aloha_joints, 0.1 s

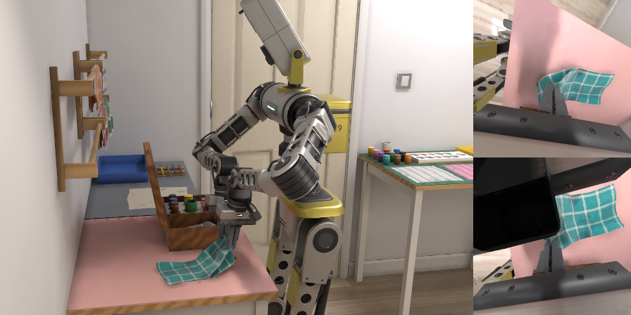R joints 49 5 -87 104 44 -88 -3, 281 98 90, 8 18 -98, 98 14 11, 2. L joints 63 60 -103 136 46 -68 2, 271 174 91, 12 -12 -99, 98 15 10, 2. Torso joints 486. Base. Camera 572 1535 716, -22 -94 -25, -98 22 2
[1.093, 1.051, -1.805, 2.374, 0.811, -1.182, 0.042, 0.02, 0.858, 0.082, -1.522, 1.817, 0.777, -1.540, -0.061, 0.02, 0.486, 0.000, 0.000, 0.000]

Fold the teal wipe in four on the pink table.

[1.068, 1.050, -1.818, 2.374, 0.772, -1.175, 0.056, 0.00, 0.842, 0.084, -1.541, 1.819, 0.757, -1.527, -0.059, 0.00, 0.486, 0.000, 0.000, 0.000]
